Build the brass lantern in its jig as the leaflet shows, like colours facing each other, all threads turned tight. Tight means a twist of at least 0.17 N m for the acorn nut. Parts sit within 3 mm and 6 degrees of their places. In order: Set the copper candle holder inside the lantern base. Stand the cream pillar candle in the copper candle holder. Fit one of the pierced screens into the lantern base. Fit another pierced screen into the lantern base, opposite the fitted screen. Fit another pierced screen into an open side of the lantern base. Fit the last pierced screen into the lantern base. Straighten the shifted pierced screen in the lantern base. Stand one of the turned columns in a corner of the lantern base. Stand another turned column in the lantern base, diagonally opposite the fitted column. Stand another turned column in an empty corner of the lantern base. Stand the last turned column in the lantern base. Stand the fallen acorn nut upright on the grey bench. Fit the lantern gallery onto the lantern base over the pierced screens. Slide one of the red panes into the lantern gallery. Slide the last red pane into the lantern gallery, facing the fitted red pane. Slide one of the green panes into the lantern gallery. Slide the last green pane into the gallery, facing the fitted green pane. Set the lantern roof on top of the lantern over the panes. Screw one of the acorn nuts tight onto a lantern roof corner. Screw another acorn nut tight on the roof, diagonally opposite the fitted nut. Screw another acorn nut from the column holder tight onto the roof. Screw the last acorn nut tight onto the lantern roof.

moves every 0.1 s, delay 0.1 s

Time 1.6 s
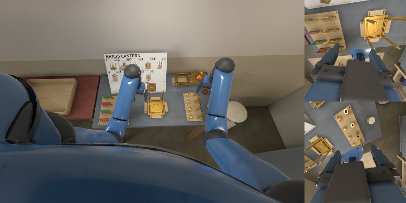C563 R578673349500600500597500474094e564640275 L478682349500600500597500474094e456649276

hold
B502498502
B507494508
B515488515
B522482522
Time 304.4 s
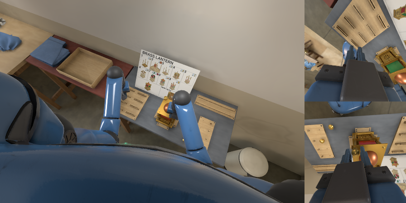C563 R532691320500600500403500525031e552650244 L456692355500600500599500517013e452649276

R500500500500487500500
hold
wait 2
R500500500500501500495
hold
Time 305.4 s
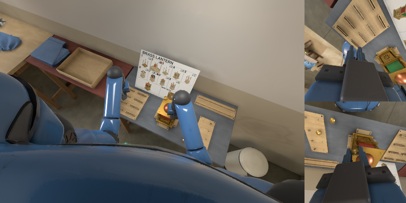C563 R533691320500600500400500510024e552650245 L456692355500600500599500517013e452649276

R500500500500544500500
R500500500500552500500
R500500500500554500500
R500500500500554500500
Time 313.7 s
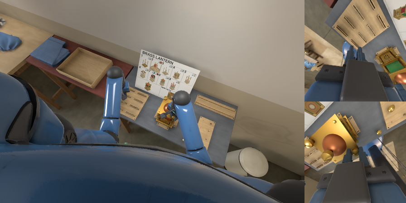C563 R532692320500600500558500419024e552650244 L456692355500600500599500517013e452649276

R500500499500555500500
R500500499500554500500
R500500499500554500500
R499500500500555500500
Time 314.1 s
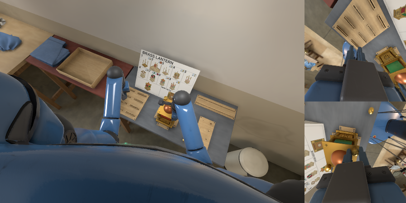C563 R533692320500600500478500402024e552650244 L456692355500600500599500517013e452649276

R499500500500552500510
R499500500500540500507
R500500500500522500500
R500500500500490500500
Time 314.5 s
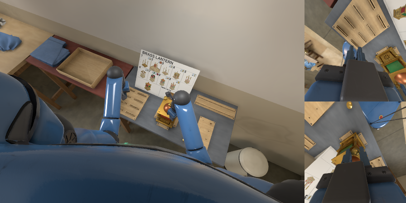C563 R532692320500600500422500438034e552650245 L456692355500600500599500517013e452649276

R500500500500460500500
R500500500500448500500
R500499500500446500500
R500499500500445500500
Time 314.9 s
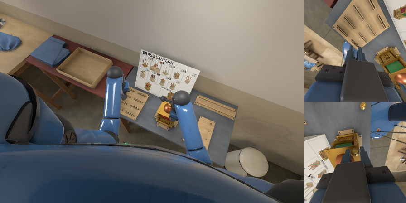C563 R532692320500600500469500405031e552650245 L456692355500600500599500517013e452649276

R500500500500445500500
R500500500500446500500
R500500499500446500500
R500499499500446500500
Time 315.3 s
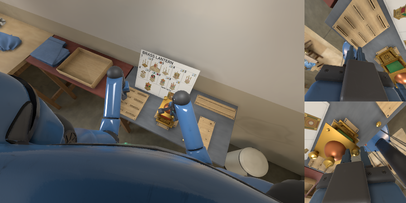C563 R532692320500600500550500413031e552650245 L456692355500600500599500517013e452649276

R500499500500446500500
R500500500500445500500
R500500500500445500500
R500500500500446500500
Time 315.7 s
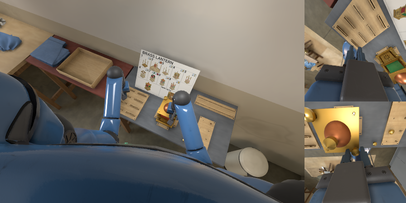C563 R532692320500600500598500480031e552650244 L456692355500600500599500517013e452649276

R500500500500446500500
R500500500500446500500
R500500500500446500500
R500500500500446500500
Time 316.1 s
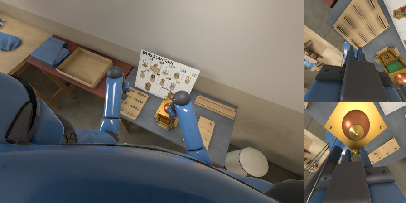C563 R532692320500600500574500567031e552650244 L456692355500600500599500517013e452649276

R500499500500446500500
R500499500500446500500
R500500500500445500500
R500500499501445500500
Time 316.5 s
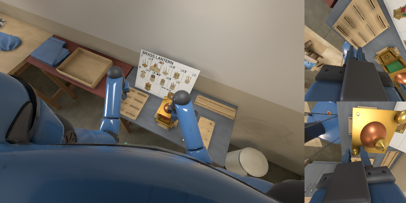C563 R532692320500600500511500599031e552650245 L456692355500600500599500517013e452649276

R500500500501446500500
R500500500500446500500
R500499500500445500500
R500499500500446500500
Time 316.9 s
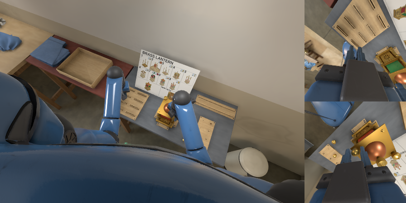C563 R532692320500600500433500574031e552650245 L456692355500600500599500517013e452649276

R500500500500449500489
R500500500501460500500
R500500500501474500500
R500500499500487500500
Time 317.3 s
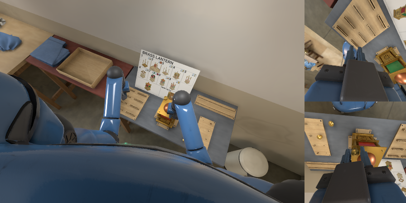C563 R532692320500600500401500516028e552650244 L456692355500600500599500517013e452649276

hold
hold
R500500499500500500495
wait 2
R500500499500523500500
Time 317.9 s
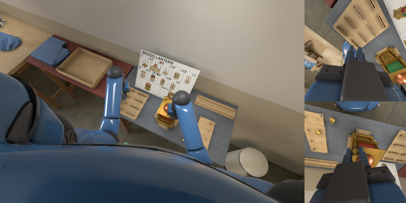C563 R533692320500600500400500509024e552650244 L456692355500600500599500517013e452649276

R500500499500547500500
R500500499500554500500
R499500499500554500500
R499500499499554500500
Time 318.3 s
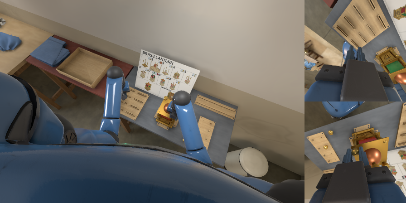C563 R533692320500600500420500560024e552650244 L456692355500600500599500517013e452649276

R499500499499554501500
R500500499500554500500
R500500500500554500500
R500500500500554500500
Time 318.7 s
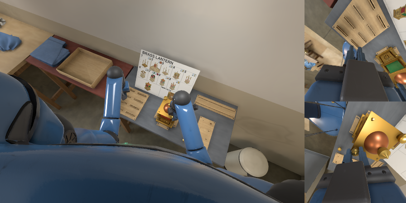C563 R532692320500600500491500600024e552650244 L456692355500600500599500517013e452649276

R500500500500555500500
R499500500500554500500
R499500500500554500500
R500500500500555500500
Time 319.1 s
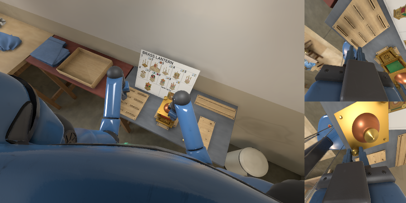C563 R532692320500600500568500574024e552650245 L456692355500600500599500517013e452649276

R500500499500555500500
R500500500500554500500
R500500500500554500500
R500500500500554500500
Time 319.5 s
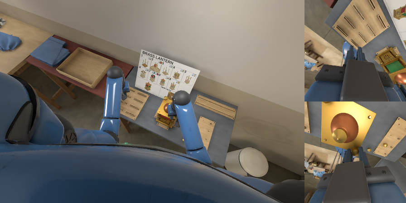C563 R533692320500600500600500499024e552650244 L456692355500600500599500517013e452649276

R500500500500555500500
R500500500500555500500
R500500500500554500500
R500500500500554500500
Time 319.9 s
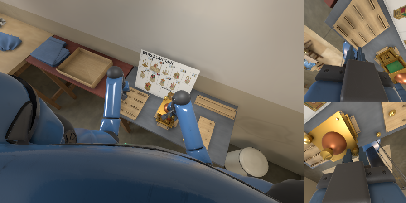C563 R532692320500600500566500425024e552650245 L456692355500600500599500517013e452649276

R500500500500554500500
R500500500500554500500
R500500500500555500500
R500500500500555500500
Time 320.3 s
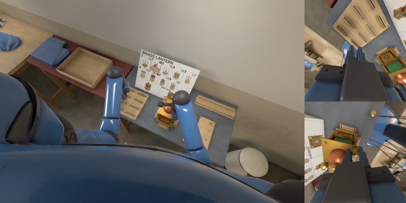C563 R532692320500600500489500401024e552650245 L456692355500600500599500517013e452649276

R500500499500552500510
R500500499500540500507
R500500499500522500500
R500500500500489500500
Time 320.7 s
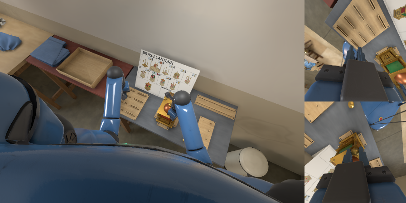C563 R533692320500600500424500435025e552650244 L456692355500600500599500517013e452649276

R500500500500460500500
R500500500500448500500
R500500500500446500500
R500499500500446500500
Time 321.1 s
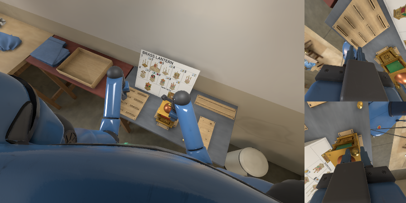C563 R533692320500600500460500409031e552650245 L456692355500600500599500517013e452649276

R500499500500445500500
R500499500500445500500
R500500500500446500500
R499500500500446500500
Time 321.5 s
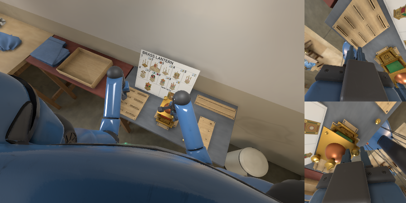C563 R533692320500600500541500409031e552650245 L456692355500600500599500517013e452649276

R500500500500446500500
R500499500500446500500
R500499499500445500500
R500500499500445500500
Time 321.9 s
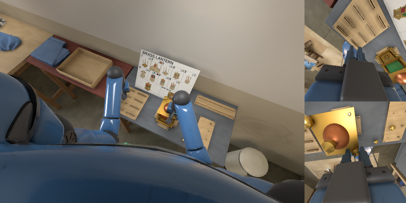C563 R532692320500600500595500469031e552650245 L456692355500600500599500517013e452649276

R500500500500446500500
R500500500500446500500
R500500500500446500500
R500500500500446500500
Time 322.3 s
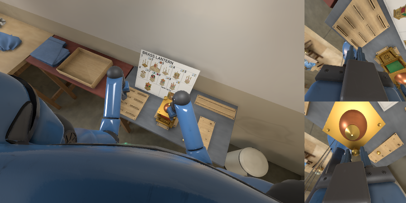C563 R532692320500600500586500550031e552650244 L456692355500600500599500517013e452649276

R500499500500445500500
R500499500500445500500
R500499500500446500500
R500500500500446500500
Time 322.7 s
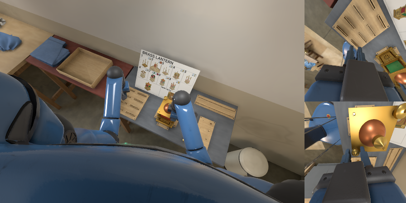C563 R532692320500600500520500598031e552650245 L456692355500600500599500517013e452649276

R500500500500446500500
R500500500500446500500
R500499499500446500500
R500499499500446500500
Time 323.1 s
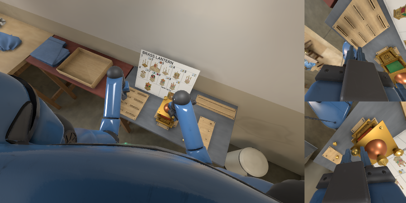C563 R532692320500600500441500581031e552650245 L456692355500600500599500517013e452649276

R500500500500448500500
R500500500500460500500
R500500500501474500500
R500500500500487500500
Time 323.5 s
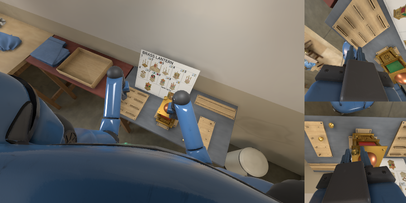C563 R532692320500600500402500520031e552650245 L456692355500600500599500517013e452649276

R500499500500496500500
R500499500
R500500499500501500469
hold
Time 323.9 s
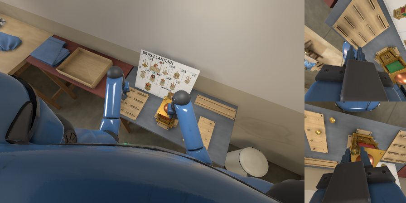C563 R532692320500600500400500508031e552650244 L456692355500600500599500517013e452649276

R500500500
hold
hold
hold
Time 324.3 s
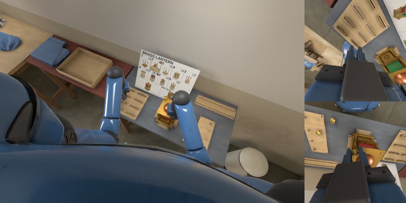C563 R532692320500600500400500509024e552650245 L456692355500600500599500517013e452649276

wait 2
R500500500500522501500
R500500500500545501500
R500500500500553500500
R500500500500553500500
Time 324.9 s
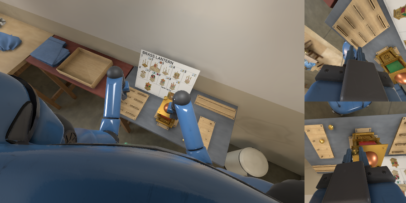C563 R533692320500600500409500541024e552650245 L456692355500600500599500517013e452649276

R500500500500553500500
R500500500500554500500
R500500500500554500500
R500500500500554500500
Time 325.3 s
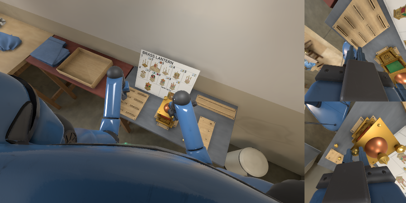C563 R532692320500600500469500595024e552650244 L456692355500600500599500517013e452649276

R500500500500553500500
R500500499500553500500
R500500499500553500500
R500500499500554500500
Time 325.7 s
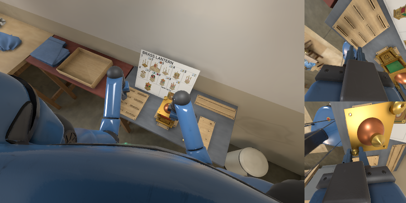C563 R532692320500600500548500588024e552650244 L456692355500600500599500517013e452649276

R500500499500554500500
R500500499500552500500
R500500499500547500500
R500500499500542500500
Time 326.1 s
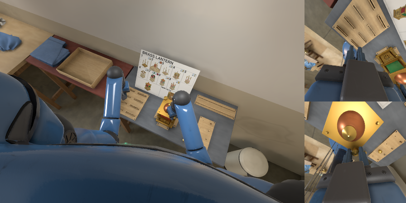C563 R532692320500600500597500525024e552650244 L456692355500600500599500517013e452649276

R500500499500540500500
R500500499500539500500
R499500499500539500500
R499500499500536501500
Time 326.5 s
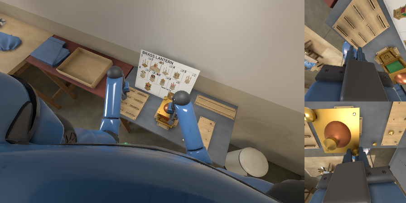C563 R533692320500600500593500464024e552650244 L456692355500600500599500517013e452649276

R500500500500523501500
hold
hold
hold
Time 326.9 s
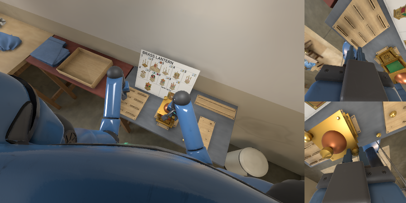C563 R532692320500600500575500434024e552650244 L456692355500600500599500517013e452649276

R500500500500501500510
R500500500500501500509
hold
hold
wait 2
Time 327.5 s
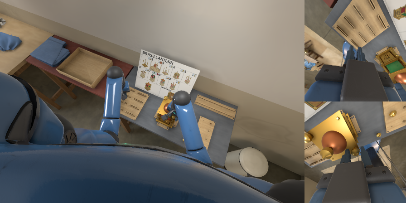C563 R532692320500600500575500434033e552650244 L456692355500600500599500517013e452649276

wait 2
R500491500500495500500
R500483500500490500500
R501480500502487500500
R503480499504486501509
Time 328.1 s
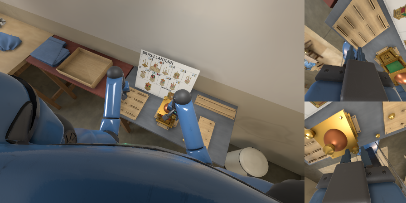C563 R532688320499600500579501439033e552650245 L456692355500600500599500517013e452649276

R509484497504485501500
R516490495505483500500
R521495493505483500500
R524498491504483499500
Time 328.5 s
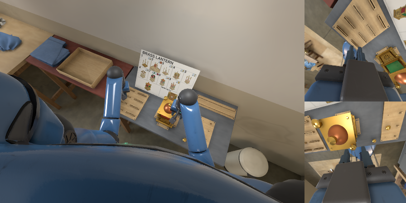C563 R536681319498600507592505460042e554650241 L456692355500600500599500517013e452649276

R524503491503482499500
R523509491501482499500
R522513491500482499500
R521515492500482499500
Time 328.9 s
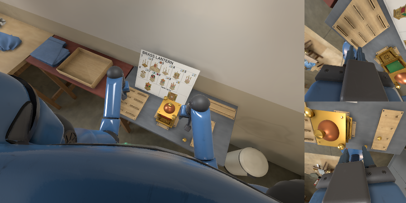C563 R547683315496599510599505487042e555651234 L456692355500600500599500517013e452649277

R520518492500483499500
R519519492499482499500
R518520492499482498500
R518521492499482498500
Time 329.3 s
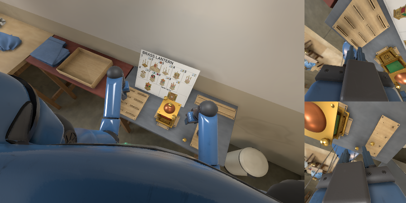C563 R556691311494599508599505514042e555651229 L456692355500600500599500517013e452649276

R518522492498482498500
R518522492498482498500
R518523493499483498500
R517523493499483498500
